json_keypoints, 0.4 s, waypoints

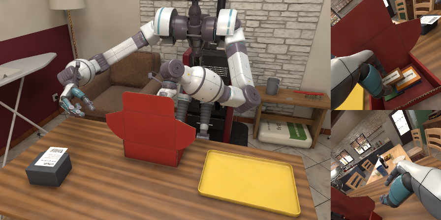R 864 -289 205, 19 89 -42, 98 -21 0, 19, tips 21 30 154, 23 86 155, 9 54 93. L 788 9 129, -1 0 -100, -100 0 1, 21, tips 21 -29 153, 23 -83 155, 9 -56 79. Base. Camera 1627 307 699, -84 -27 -48, -30 95 -1
{"right": {"points": [841.0, -395.4, 255.1, 845.0, -284.8, 204.8, 883.4, -293.1, 204.9], "thumb": [21.3, 30.2, 153.5], "index": [22.5, 85.5, 154.5], "middle": [8.6, 54.3, 93.1]}, "left": {"points": [788.8, 8.4, 249.0, 767.3, 8.6, 129.2, 807.9, 8.8, 128.8], "thumb": [21.4, -28.6, 153.0], "index": [22.7, -83.4, 154.9], "middle": [9.0, -55.8, 78.9]}, "base": [0.0, 0.0, 0.000]}

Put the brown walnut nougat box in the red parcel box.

{"right": {"points": [840.7, -395.6, 255.2, 844.6, -285.0, 204.8, 883.3, -293.4, 205.0], "thumb": [21.4, 30.1, 153.5], "index": [22.5, 86.2, 154.5], "middle": [8.5, 54.2, 93.1]}, "left": {"points": [789.2, -37.3, 250.1, 775.9, -37.1, 130.2, 801.2, -37.1, 130.1], "thumb": [22.3, -42.9, 150.2], "index": [24.7, -69.8, 151.3], "middle": [9.0, -55.9, 78.9]}, "base": [0.0, 0.1, 0.000]}
